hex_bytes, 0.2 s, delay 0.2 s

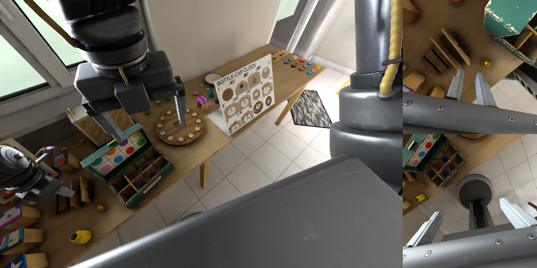R -96 217 176, 0 100 0, 94 0 34, 110. L -457 513 128, 0 100 0, 94 0 -35, 23. Base. Head -20 54. Camera 662, 0 81 58, 100 0 0

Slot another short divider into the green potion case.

8008008008008008000008AA7168C37FF7FA4BACB0800800800800800
